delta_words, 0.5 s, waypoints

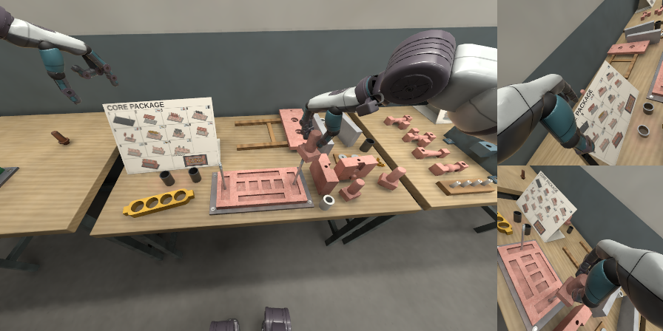R 196 336 382, 1 100 0, -55 0 83, 24, tips 21 31 153, 29 77 155, 5 74 154. L -461 241 493, 1 100 0, -49 0 -87, 66, tips 22 1 153, 21 -116 155, 8 -55 93. Base. Head 0 51. Camera 616, 0 78 63, 100 0 0

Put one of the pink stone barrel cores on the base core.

R up 1 close 14t502522494i500484494m501494497 L right 0 open 1t500500500i500500500m500500500 B514573447
